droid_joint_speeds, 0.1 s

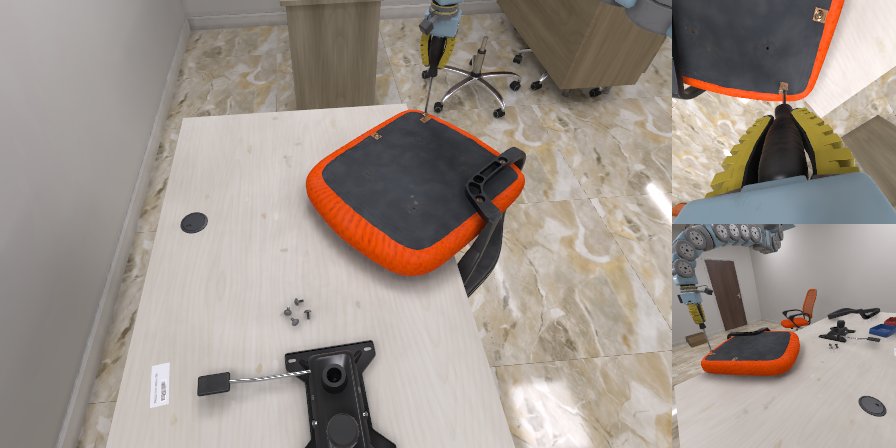R joints -8 31 9 -6 -1 -23 37, 797 -69 256, 0 -1 -100, 73 68 0, 18. Torso joints 422. Base. Camera -20 592 854, 57 -25 -78, -43 -90 -2

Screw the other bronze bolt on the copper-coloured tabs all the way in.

[0.50, 0.03, -0.35, -0.05, 0.04, 0.03, -1.98, 0.95, 0.000, 0.000, 0.000, 0.00]
